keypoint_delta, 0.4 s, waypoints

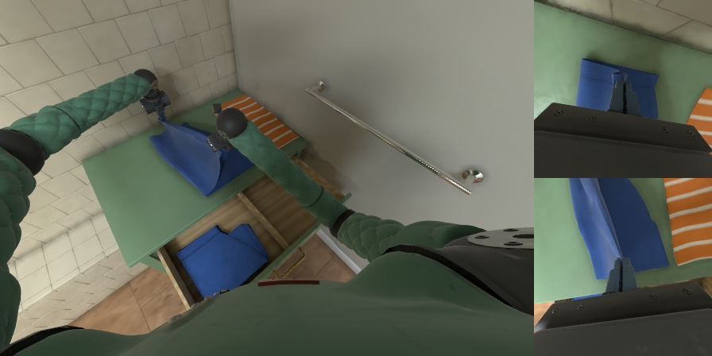R -169 569 528, -35 84 41, 76 0 65, 2. L -507 669 805, -14 98 17, 75 -1 66, 3. Base. Camera 1605, 0 83 56, 100 0 0

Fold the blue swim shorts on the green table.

R520521517497501498504501504 L513511507493499501500498508
